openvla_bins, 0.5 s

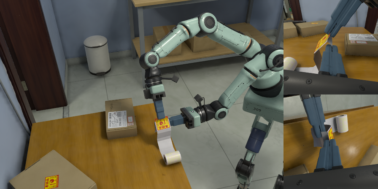R 76 84 1130, 21 98 5, 18 1 -98, 0. L 107 114 1157, -96 22 -18, -25 -38 89, 0. Camera 875, -6 -80 -60

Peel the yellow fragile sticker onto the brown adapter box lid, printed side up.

129 127 128 126 128 129 0 128 127 127 127 127 129 0
